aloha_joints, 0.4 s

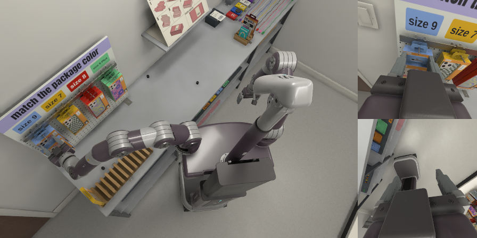R joints 8 17 37 114 0 12 -8, 343 -227 216, 0 0 -100, 0 -100 0, 94. L joints 102 50 16 69 -72 -59 42, 108 835 404, 68 71 -18, 72 -70 -1, 55. Torso joints 822. Base. Camera -292 293 1435, 41 -7 -91, -11 -99 2
[1.782, 0.875, 0.283, 1.200, -1.256, -1.034, 0.741, 0.59, 0.140, 0.297, 0.646, 1.983, 0.002, 0.217, -0.142, 1.00, 0.822, 0.000, 0.000, 0.000]

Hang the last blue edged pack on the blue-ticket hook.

[1.765, 0.917, 0.261, 1.152, -1.273, -1.031, 0.778, 0.56, 0.140, 0.297, 0.646, 1.984, 0.000, 0.216, -0.140, 1.00, 0.822, 0.000, 0.000, 0.000]
